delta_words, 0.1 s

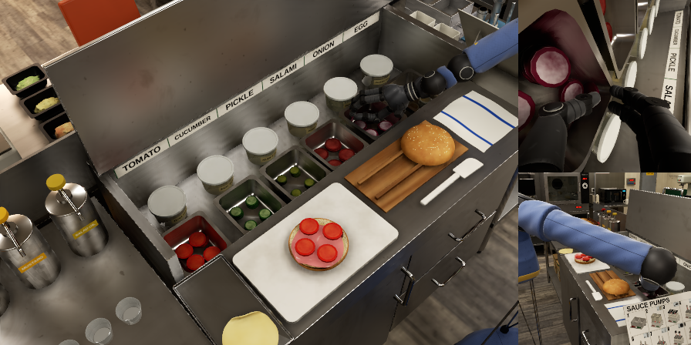R 242 1295 1316, -86 50 8, -50 -86 5, 13, tips 0 -19 177, 15 17 178, -15 17 178. Base. Camera 1369, -5 77 64, 100 7 0

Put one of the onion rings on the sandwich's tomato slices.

R left 1 down 3 tipright 2t500500500i500500500m500500500 B500500500
